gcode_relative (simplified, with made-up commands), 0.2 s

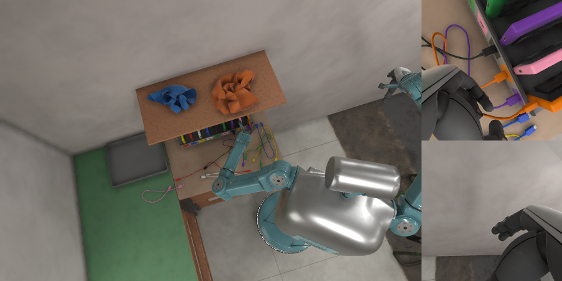R 472 -23 654, 0 0 -100, 100 0 0, 96, tips 15 -12 123, 21 106 124, 4 106 125. L 326 457 102, 79 -34 -52, 32 -49 81, 7, tips 17 -31 107, 18 -63 108, 6 -44 75. Base. Camera -260 317 1653, 27 21 -94, 39 -92 -9

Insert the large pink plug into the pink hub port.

T2 G91 G1 X-5.1 Y-1.7 Z4.5 A11.8 B6.7 C-2.2 S7.0
